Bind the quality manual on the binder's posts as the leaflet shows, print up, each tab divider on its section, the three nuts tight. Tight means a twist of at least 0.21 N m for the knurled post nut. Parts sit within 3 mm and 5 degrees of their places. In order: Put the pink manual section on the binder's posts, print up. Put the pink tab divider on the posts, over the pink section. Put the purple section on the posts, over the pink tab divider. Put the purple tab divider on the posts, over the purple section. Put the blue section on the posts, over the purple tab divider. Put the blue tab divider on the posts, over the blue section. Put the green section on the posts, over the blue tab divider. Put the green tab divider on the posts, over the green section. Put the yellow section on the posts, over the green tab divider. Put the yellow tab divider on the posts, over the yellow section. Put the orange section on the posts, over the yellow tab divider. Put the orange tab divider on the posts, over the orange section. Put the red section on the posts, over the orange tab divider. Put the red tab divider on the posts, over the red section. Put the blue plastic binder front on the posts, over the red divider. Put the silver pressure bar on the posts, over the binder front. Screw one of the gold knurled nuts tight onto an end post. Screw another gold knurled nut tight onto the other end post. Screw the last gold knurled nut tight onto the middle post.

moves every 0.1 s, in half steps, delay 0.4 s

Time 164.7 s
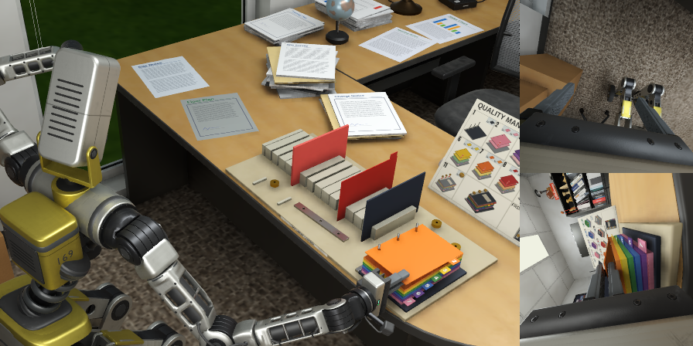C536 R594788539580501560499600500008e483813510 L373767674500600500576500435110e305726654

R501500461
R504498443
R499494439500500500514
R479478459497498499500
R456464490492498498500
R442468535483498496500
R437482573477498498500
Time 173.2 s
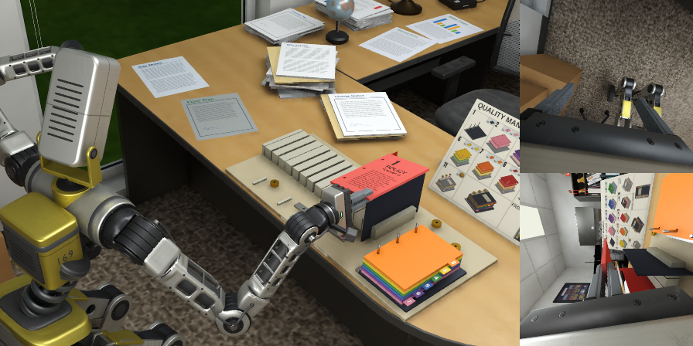C536 R573752573580500561513598483006e490812528 L373767674500600500576500435110e305727654

R548572434
R547572439
R539564449
R529550460
R517536475
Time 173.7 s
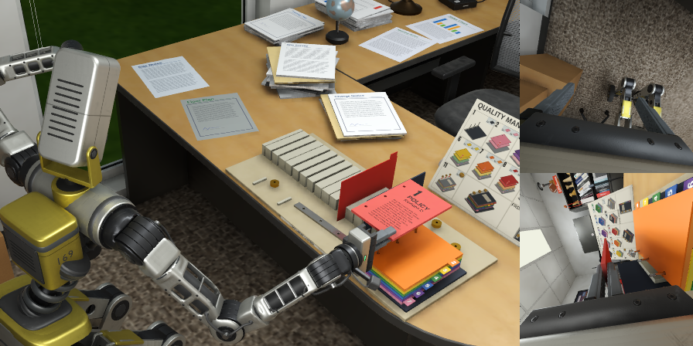C536 R585765552579500561500600500006e488813523 L373767674500600500576500435110e305727654

R510522489
R502510496
R500502500
hold
hold
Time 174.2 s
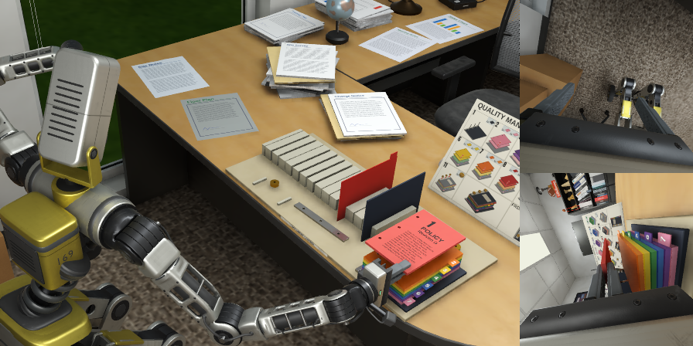C536 R594780540579500561500600500006e488813520 L373767674500600500576500435110e305727654

R499504498
R499510498503502501500
R499514498
R498510501502500499500
R498506501
hold
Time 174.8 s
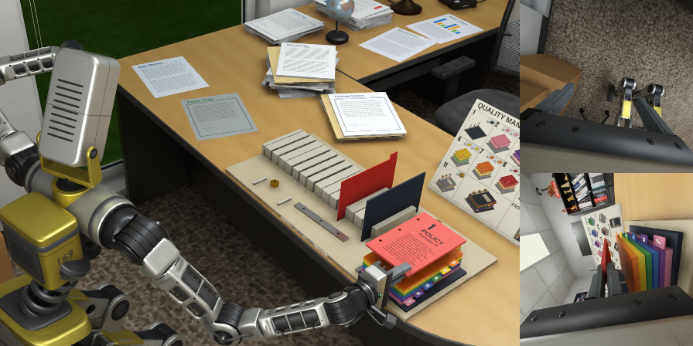C536 R595782539579500561500600500006e487813520 L373767674500600500576500435110e305726654

hold
hold
R500506500
R500514500500500500510
R500512500500500500507
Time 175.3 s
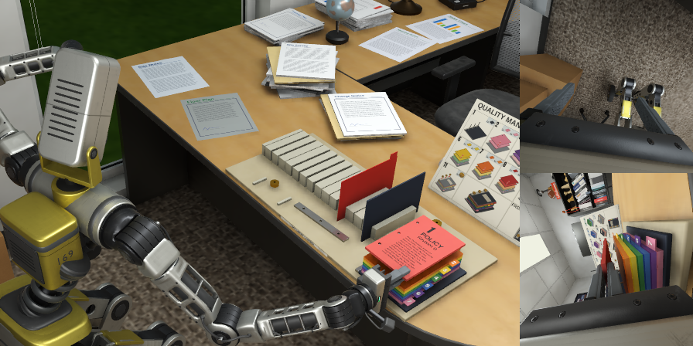C536 R594784539580500560500600500006e486814520 L373767674500600500576500435110e305726654

hold
R500500500
hold
hold
hold
R503500482
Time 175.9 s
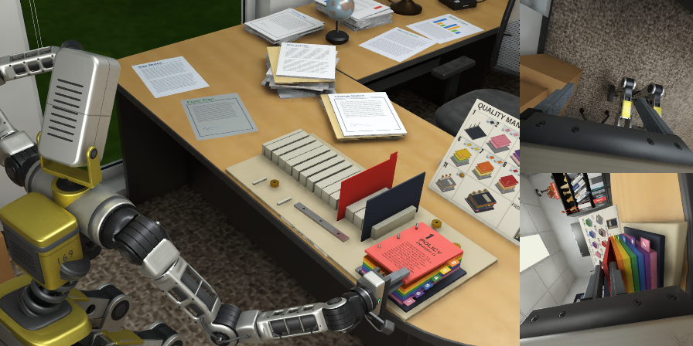C536 R594787539580500560500600500013e486815521 L373767674500600500576500435110e305726654

R504500462
R502498444
R499494439500500500509
R478478450494500502500
R458466475488498503500
R445472511477496505500
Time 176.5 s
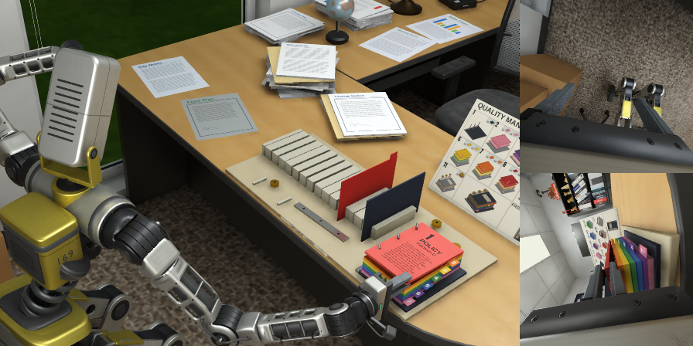C536 R595787535580500560500600500013e486814519 L373767674500600500576500436110e305726654

R445486540468494506500
R443496553463492509500
R442496554463492509500
R442496554462492507500
R443494555463492505500
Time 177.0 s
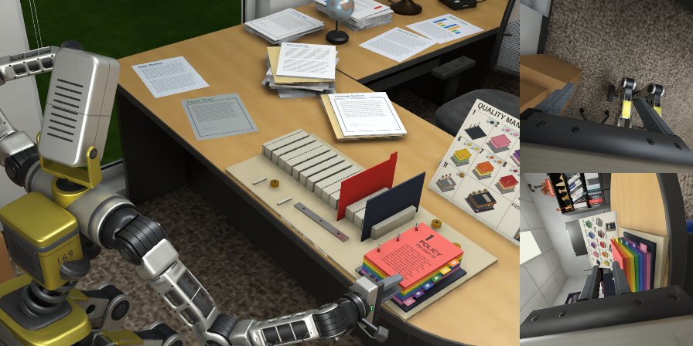C536 R586781528579510561497599488022e484813511 L373767674500600500576500435110e305726654

R447494558463492502500
R450494560463492498500
R455494559466492491500
R460496561467490485500
R468498561470490479500
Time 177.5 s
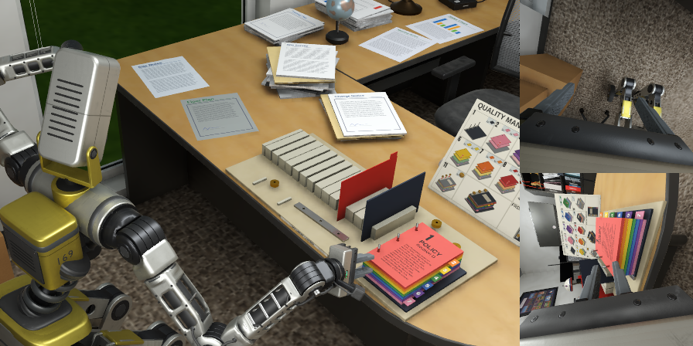C536 R571780543573535558493589455022e481812504 L373767674500600500576500435110e305726654

R475496561474490474500
R482498557477490472500
R488498552481490470500
R493498552482490469500
R491498553484490467500
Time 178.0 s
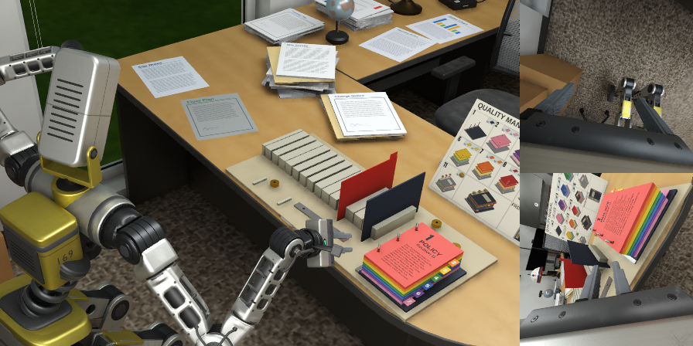C536 R560779559575543551507571430022e482809500 L373767674500600500576500435110e305726654

R493496552483490466500
R492498550483490466500
R492498550484490467500
R490498551484490467500
R491498553484490467500
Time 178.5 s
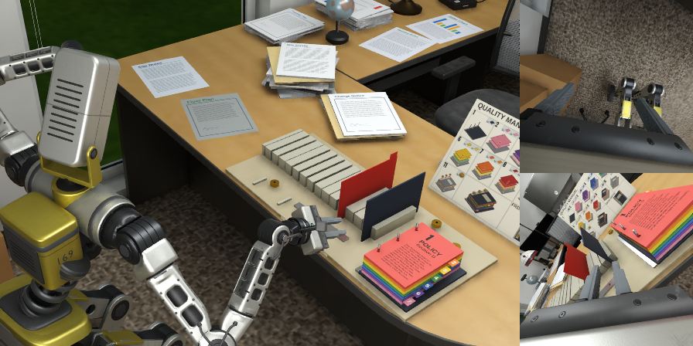C536 R558778573581530551531552420022e482809501 L373767674500600500576500435110e305726654

R491498553484490467500
R490498551484490467500
R491498553482490469500
R499498565485490472500
R507500571488492477500
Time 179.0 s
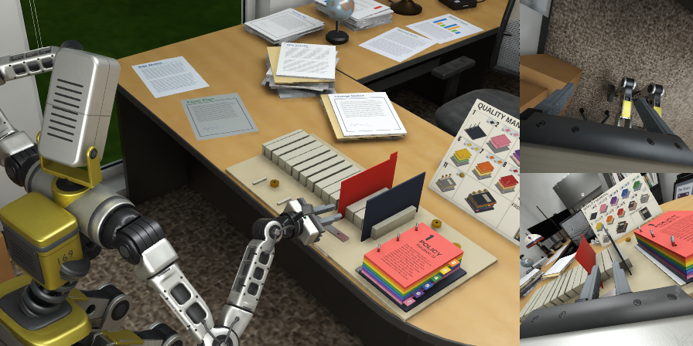C536 R555777587582513555551526418022e483810503 L373767674500600500576500435110e305726654

R512500564493496485500e520502546
R514500548
R509500525
hold
hold
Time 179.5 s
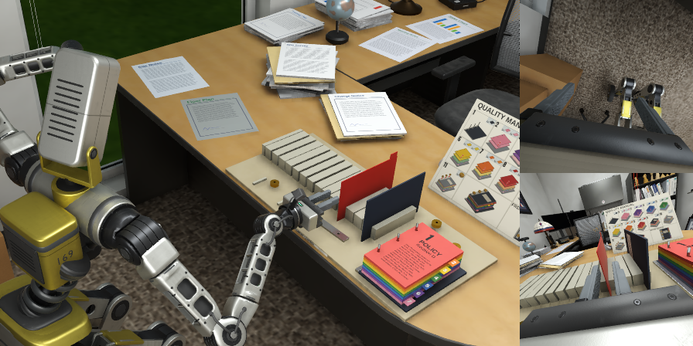C536 R555777602580502560560502420022e486811511 L373767674500600500576500435110e305726654

R502500499
hold
R507500503
R515500509
R522500517
R528500522502500499500
R528500522
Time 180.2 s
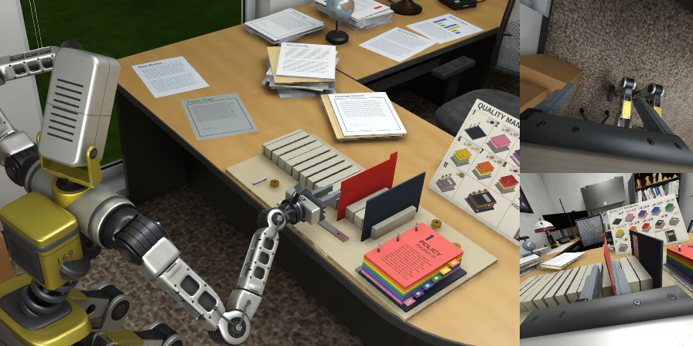C536 R557777608580500560560500420022e488811517 L373767674500600500576500435110e305726654

R526500519
R519500514
hold
hold
hold
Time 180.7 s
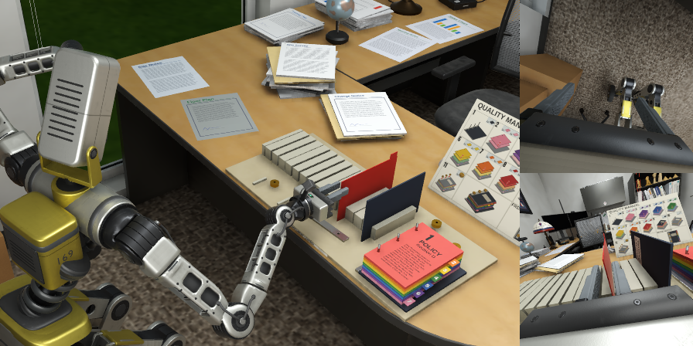C536 R563777612580500560560500420022e491811522 L373767674500600500576500435110e305726654

R500500500500500500478
hold
hold
hold
hold
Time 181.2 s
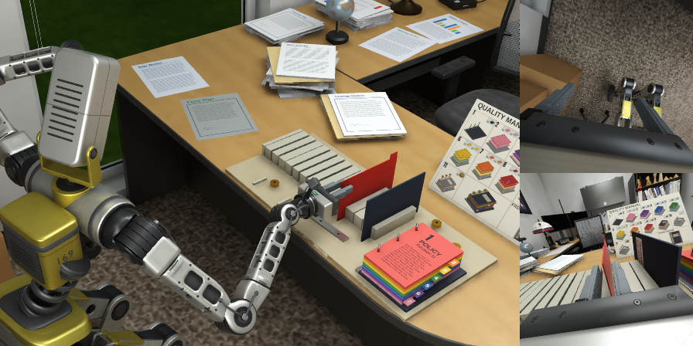C536 R566777614580499560560500420022e492810524 L373767674500600500576500435110e305726654

hold
R500482500
R500460500
R500432500
R501418494503500501500
R506426480511500507500
R512450464520500516500e514476481
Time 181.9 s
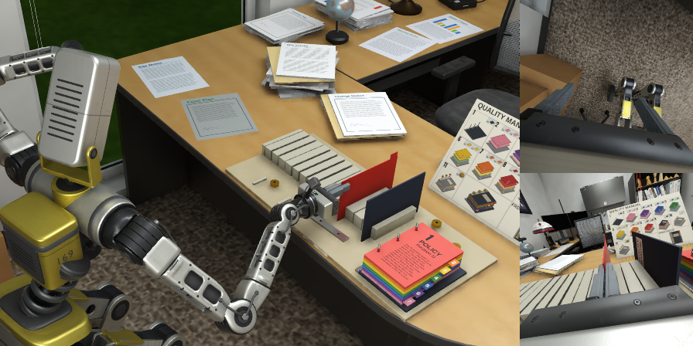C536 R566776615580500560560500420001e492809524 L373767674500600500576500435110e305726654

R515474453527500521500e502490473
R517488449530500521500e492504472
R517498449530500521500e488512477
R517496449528500522500e487512480
R516496450528500522500e488510481
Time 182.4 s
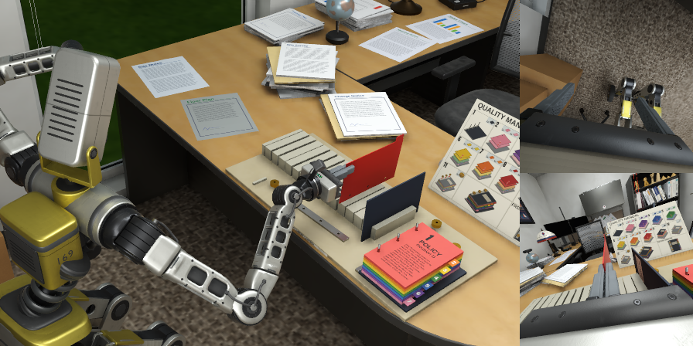C536 R567759611580500560560510421001e498801524 L373767674500600500576500435110e305726654

R516496450528500522500
R517498449530500521500
R517496449530502521500
R517498449528502522500
R517498449528500522500
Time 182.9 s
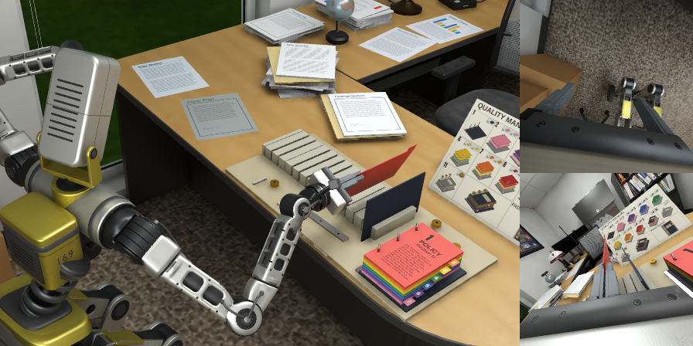C536 R571757597580500561555542428001e496803518 L373767674500600500576500435110e305727654

R517498449529500524500
R517498449529500524500
R516496450528500522500
R518496450528502522500
R518496450528502522500
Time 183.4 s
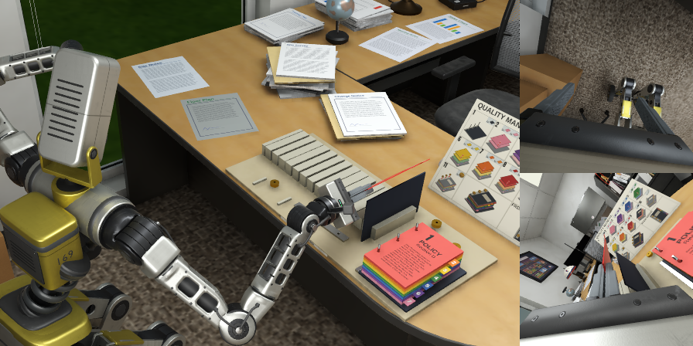C536 R575756583580500560543570443001e493806514 L373767674500600500576500435110e305727654

R516496450530500521500
R516498447530500521500
R517498449528502522500
R521502447528502522500
R523514443528500522500
